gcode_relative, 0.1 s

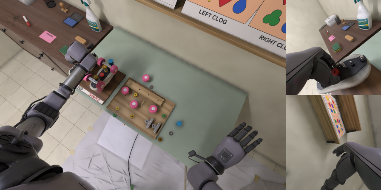R 444 -255 299, 75 -49 -44, 58 16 80, 96, tips 15 -12 123, 26 105 124, 5 106 125, -16 106 122, -40 102 103. L 421 618 141, 0 0 -100, -6 -100 0, 22, tips 15 -24 125, 22 -61 125, 5 -60 126, -11 -40 66, -27 -37 59. Base. Head 33 69. Camera 207 30 869, 30 20 -93, 54 -84 0

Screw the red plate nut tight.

T2 G91 G1 X0.0 Y0.0 Z0.0 A0.0 B0.0 C-8.9 S4.7
T2 M100 (thumb) 0.5 -4.2 -1.5
T2 M100 (index) 0.0 2.4 -0.5
T2 M100 (middle) 0.0 2.4 -0.8
T2 M100 (ring) 0.0 -0.4 -2.1
T2 M100 (little) 0.0 0.0 -2.1
